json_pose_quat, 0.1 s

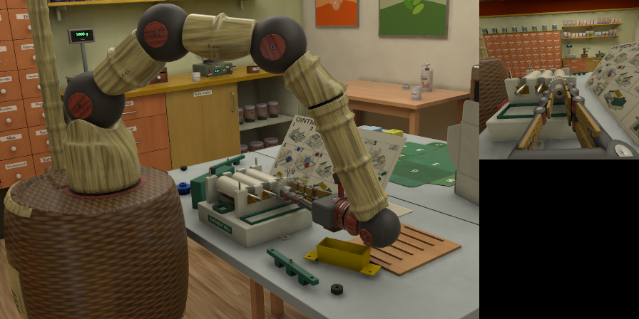R 447 -131 813, -10 100 0, 100 10 0, 19. Base. Camera -219 -1152 1254, 44 85 -28, 88 -47 -6
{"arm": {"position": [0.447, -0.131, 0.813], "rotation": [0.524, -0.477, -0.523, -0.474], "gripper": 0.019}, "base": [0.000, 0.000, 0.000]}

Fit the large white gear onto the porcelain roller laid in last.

{"arm": {"rotation": [0.524, -0.477, -0.523, -0.475], "gripper": 0.033}}
